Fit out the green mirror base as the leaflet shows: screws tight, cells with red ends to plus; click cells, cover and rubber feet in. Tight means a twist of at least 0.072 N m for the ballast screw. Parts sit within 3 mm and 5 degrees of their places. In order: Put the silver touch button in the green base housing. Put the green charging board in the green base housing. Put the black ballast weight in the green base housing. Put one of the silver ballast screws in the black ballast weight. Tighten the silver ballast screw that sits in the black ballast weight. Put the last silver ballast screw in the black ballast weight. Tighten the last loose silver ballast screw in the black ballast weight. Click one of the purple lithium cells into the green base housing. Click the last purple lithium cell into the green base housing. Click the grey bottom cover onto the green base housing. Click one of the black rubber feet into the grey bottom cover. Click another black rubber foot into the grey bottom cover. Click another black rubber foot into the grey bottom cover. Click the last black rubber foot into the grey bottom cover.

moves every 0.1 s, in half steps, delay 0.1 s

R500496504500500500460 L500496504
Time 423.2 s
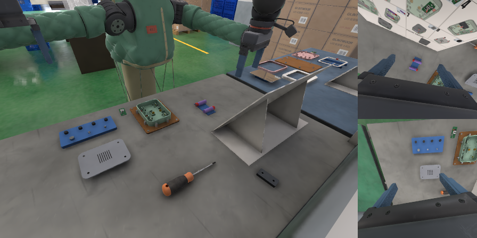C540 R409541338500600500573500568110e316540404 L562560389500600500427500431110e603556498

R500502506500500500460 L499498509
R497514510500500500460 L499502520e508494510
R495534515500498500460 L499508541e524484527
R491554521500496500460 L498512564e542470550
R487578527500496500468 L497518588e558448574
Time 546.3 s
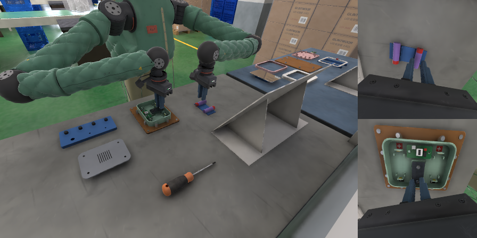C540 R481610400500600500419500558013e358574381 L530609418500600500445500584017e612569513

hold
hold
hold
R501496504500514500487
R501496504500532500500
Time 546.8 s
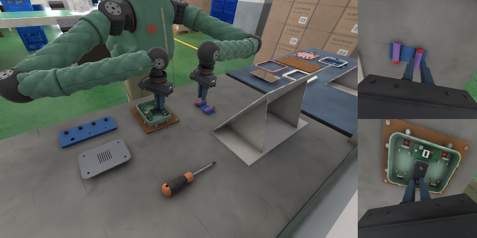C540 R481611400500600500413500549013e358574381 L530609418500600500445500584017e612569513

R499496503500564500500
R499498503500594500500
R499498503500604500500
R501498502500608500500e504508500
R501498502500608500500
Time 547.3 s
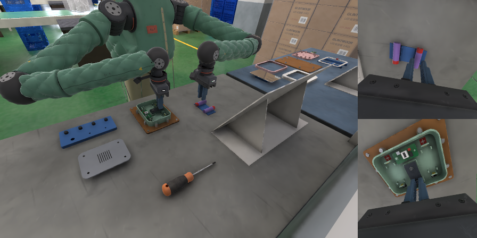C540 R481611401500600500468500595007e359576381 L530609418500600500445500584017e612569513

R501498502500610500500
R499498503500608500500
R499498503500608500500
R501498502500608500500
R501498502500608500500
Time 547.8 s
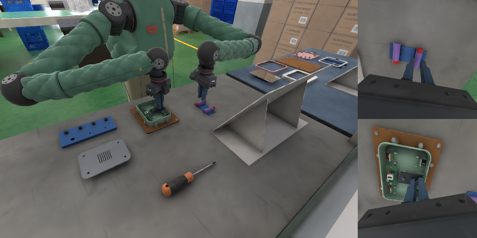C540 R481611401500600500564500576007e359578382 L530609418500600500445500584017e612569513

R499498503500608500500
R500498504500608500500
R501498504500608500500
R501498502500608500500
R501498502500608500500
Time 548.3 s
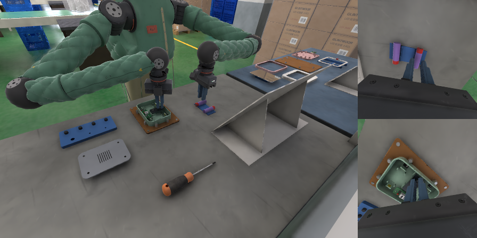C540 R481611401500600500599500486007e359582383 L530609418500600500445500584017e612569513

R499498503500606500500
R500498504498608501500e508516503
R501498504498604501500
R501498502500562500500
R501498502500522500500
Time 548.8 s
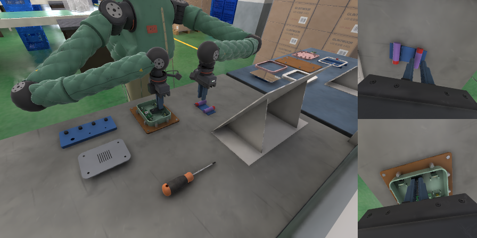C540 R481611401500600500546500411007e360586384 L530609418500600500445500584017e612569513

hold
hold
R501498502500500500514
R501498502500500500505
hold
hold
